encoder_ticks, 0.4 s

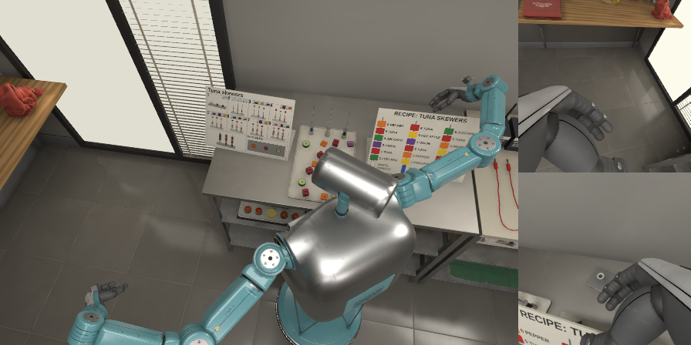R joints 55 102 -51 53 132 -80 14, 326 -672 292, 18 72 -67, 71 -57 -42, 44, tips 15 17 124, 21 76 125, 4 76 125. L joints 109 116 -68 70 102 -96 36, 218 684 340, 37 -64 -67, -52 -74 42, 36, tips 15 -21 125, 21 -72 126, 4 -72 125. Torso joints 354. Base. Camera -259 364 1433, 49 -20 -85, -46 -89 -6
2671,3210,1472,2656,3550,1137,2204,44,15,17,124,21,76,125,4,76,125,3291,3363,1269,2848,3211,956,2456,36,15,-21,125,21,-72,126,4,-72,125,354,0,0,2048

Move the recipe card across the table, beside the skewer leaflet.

2670,3210,1469,2650,3551,1138,2202,44,15,17,124,21,75,126,4,77,125,3291,3363,1269,2849,3210,956,2457,36,15,-22,125,21,-73,126,5,-73,125,354,0,0,2048
